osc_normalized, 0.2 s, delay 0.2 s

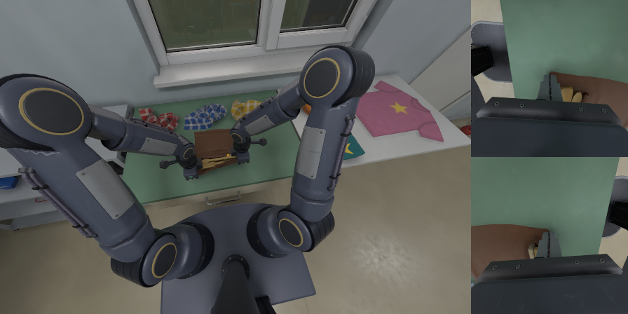R 380 -99 778, 0 -1 -100, -100 0 0, 2. L 347 113 778, 0 0 -100, 100 0 0, 2. Base. Head -10 60. Camera 38 -12 1432, 49 -9 -87, -18 -98 0

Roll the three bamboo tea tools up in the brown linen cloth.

[-0.001, 0.001, 0.009, 0.004, 0.022, 0.000, 0.95, 0.023, -0.004, 0.025, 0.004, 0.023, -0.001, 0.95, 0.000, 0.000, 0.000, 0.000, 0.000]
